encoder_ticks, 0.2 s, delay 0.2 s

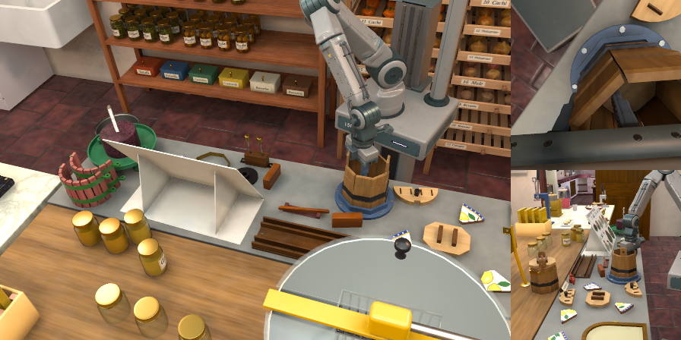R joints 38 39 66 135 -58 44 -82, 390 96 80, 0 -2 -100, 45 89 -2, 41. Torso joints 572. Base. Camera 1406 584 1127, -54 -50 -68, -62 78 -8
2483,2496,2796,3587,1386,2548,1117,41,572,0,0,2048

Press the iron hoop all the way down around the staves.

2572,2465,2898,3583,1463,2586,1054,40,570,0,0,2048
